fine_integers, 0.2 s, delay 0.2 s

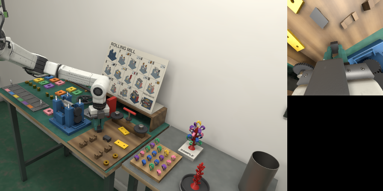R 751 -53 31, 0 0 -100, -94 34 0, 23. Base. Camera 179 -851 741, 66 59 -46, 71 -70 12
75086,-5309,3098,-18021,25723,-43,2274,0,0,0

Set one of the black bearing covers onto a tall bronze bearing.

75101,-5304,5058,-17681,25958,-34,21,0,-3,-3
